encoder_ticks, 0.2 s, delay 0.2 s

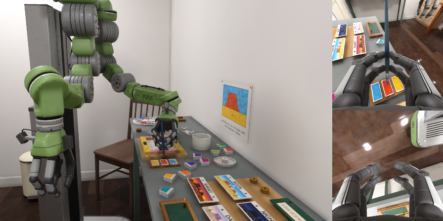R joints 85 -19 67 57 131 133 -34, 116 -597 95, 0 0 -100, 18 98 0, 30, tips 18 -23 147, 18 22 146, -18 23 147, -18 -23 147. L joints -38 -5 51 40 79 -75 32, 388 -286 105, -15 -85 -50, -99 17 0, 3, tips 19 8 146, 18 -11 145, -18 -10 146, -18 9 146. Torso joints 761. Base. Camera 381 -1184 413, 2 98 -20, 100 -2 1
3015,1832,2812,2696,3538,3562,1663,30,18,-23,147,18,22,146,-18,23,147,-18,-23,147,1617,1996,2627,2499,2951,1194,2413,3,19,8,146,18,-11,145,-18,-10,146,-18,9,146,761,0,0,2048

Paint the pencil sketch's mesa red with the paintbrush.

3015,1834,2811,2695,3538,3561,1664,29,18,-23,147,18,22,146,-18,22,146,-18,-23,146,1719,1815,2746,2614,3006,1049,2457,0,18,-19,129,17,26,121,-19,24,124,-19,-26,122,761,0,0,2048
